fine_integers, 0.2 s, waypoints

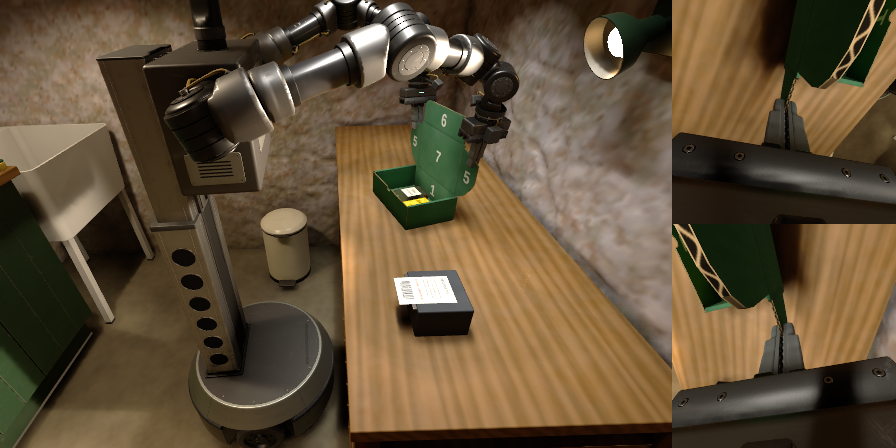R 673 -51 205, -4 13 -99, 97 22 -1, 2. L 605 252 207, 1 -13 -99, -98 -20 1, 2. Base. Camera 248 -874 598, 6 82 -56, 100 -9 -2
67337,-5091,20492,-18866,-23641,-1110,186,60493,25181,20697,23620,-19199,1421,186,0,0,0

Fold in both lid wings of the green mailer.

67305,-4958,19974,-19028,-23411,-1083,12,60467,25095,20178,23877,-18895,1439,30,-9,0,3
